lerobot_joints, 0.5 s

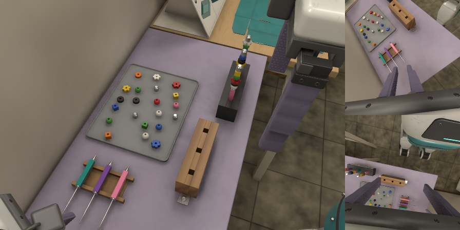R joints 122 38 -75 116 -50 107 -91, 287 -133 313, 0 0 -100, 0 100 0, 128. L joints 89 31 -84 80 -71 76 -78, 530 54 125, -4 -47 -88, -83 51 -24, 28. Torso joints 305. Base. Camera 355 151 605, 14 -59 -79, -96 -27 3
{"right_j1.pos": 122.2, "right_j2.pos": 37.7, "right_j3.pos": -74.6, "right_j4.pos": 116.4, "right_j5.pos": -49.8, "right_j6.pos": 107.1, "right_j7.pos": -91.4, "right_grip.pos": 100, "left_j1.pos": 88.8, "left_j2.pos": 31.3, "left_j3.pos": -83.9, "left_j4.pos": 79.6, "left_j5.pos": -71.1, "left_j6.pos": 75.7, "left_j7.pos": -78.5, "left_grip.pos": 22, "t1.pos": 305.2, "forward.pos": 0.0, "left.pos": 0.0, "turn_left.pos": 0.0}

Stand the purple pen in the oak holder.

{"right_j1.pos": 122.1, "right_j2.pos": 37.7, "right_j3.pos": -74.6, "right_j4.pos": 116.4, "right_j5.pos": -49.8, "right_j6.pos": 107.1, "right_j7.pos": -91.4, "right_grip.pos": 100, "left_j1.pos": 77.0, "left_j2.pos": 23.0, "left_j3.pos": -81.8, "left_j4.pos": 66.8, "left_j5.pos": -65.0, "left_j6.pos": 62.2, "left_j7.pos": -62.1, "left_grip.pos": 22, "t1.pos": 305.2, "forward.pos": -0.2, "left.pos": 0.0, "turn_left.pos": 0.0}
